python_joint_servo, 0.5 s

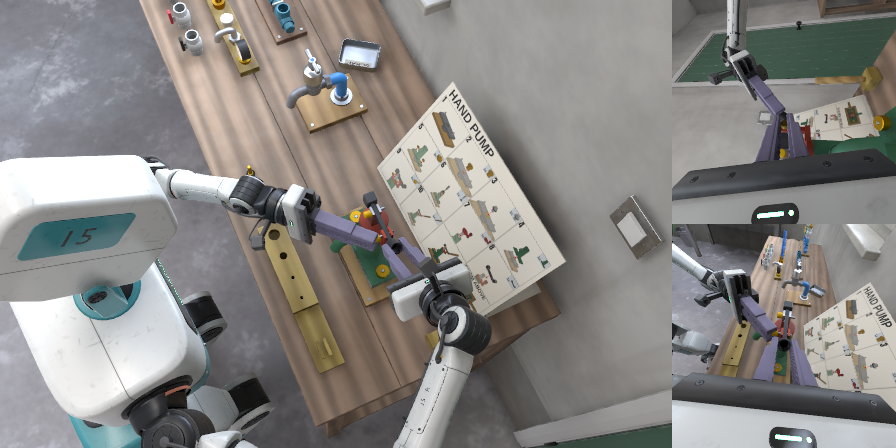R joints 100 56 -87 90 -47 67 -51, 519 -141 269, 12 76 -64, 99 -15 1, 22. L joints 26 19 -42 118 -142 23 -85, 493 -98 251, 55 -83 14, -2 -18 -98, 12. Torso joints 291. Base. Camera 212 -410 1375, 20 31 -93, 85 -53 1
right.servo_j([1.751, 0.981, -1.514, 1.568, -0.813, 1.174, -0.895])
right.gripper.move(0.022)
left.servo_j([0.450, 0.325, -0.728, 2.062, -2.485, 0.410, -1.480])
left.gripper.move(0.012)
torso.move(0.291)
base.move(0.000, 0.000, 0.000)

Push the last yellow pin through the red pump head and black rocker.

right.servo_j([1.747, 0.976, -1.511, 1.561, -0.803, 1.186, -0.905])
right.gripper.move(0.012)
left.servo_j([0.459, 0.314, -0.723, 2.044, -2.491, 0.416, -1.481])
left.gripper.move(0.000)
